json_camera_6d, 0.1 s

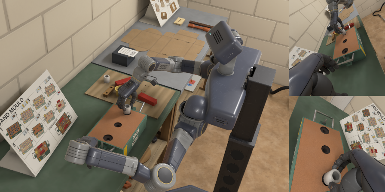R -86 52 1749, -7 79 61, -81 31 -50, 28, tips 15 24 124, 24 67 125, 6 67 125, -10 42 56, -22 41 51. L -204 238 1377, -5 67 74, -8 74 -67, 62, tips 15 -8 125, 21 -85 126, 4 -85 126, -13 -86 122, -28 -87 109. Base. Camera 2109, 7 -79 -61
{"right": {"position": [-0.086, 0.052, 1.749], "rotation": [0.585, 0.532, -0.612, -0.808, 0.315, -0.499], "gripper": 0.028, "thumb": [0.015, 0.024, 0.124], "index": [0.024, 0.067, 0.125], "middle": [0.006, 0.067, 0.125], "ring": [-0.010, 0.042, 0.056], "little": [-0.022, 0.041, 0.051]}, "left": {"position": [-0.204, 0.238, 1.377], "rotation": [0.996, 0.092, -0.018, -0.081, 0.738, -0.670], "gripper": 0.062, "thumb": [0.015, -0.008, 0.125], "index": [0.021, -0.085, 0.126], "middle": [0.004, -0.085, 0.126], "ring": [-0.013, -0.086, 0.122], "little": [-0.028, -0.087, 0.109]}, "base": [0.000, 0.000, 0.000]}

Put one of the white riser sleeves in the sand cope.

{"right": {"position": [-0.085, 0.056, 1.752], "rotation": [0.586, 0.531, -0.612, -0.807, 0.314, -0.500], "gripper": 0.013, "thumb": [0.016, 0.041, 0.120], "index": [0.023, 0.058, 0.123], "middle": [0.006, 0.059, 0.122], "ring": [-0.010, 0.043, 0.056], "little": [-0.021, 0.041, 0.051]}, "left": {"position": [-0.204, 0.238, 1.377], "rotation": [0.996, 0.092, -0.018, -0.081, 0.737, -0.671], "gripper": 0.062, "thumb": [0.015, -0.008, 0.125], "index": [0.021, -0.085, 0.126], "middle": [0.004, -0.085, 0.126], "ring": [-0.013, -0.085, 0.122], "little": [-0.028, -0.087, 0.109]}, "base": [0.000, 0.000, 0.000]}
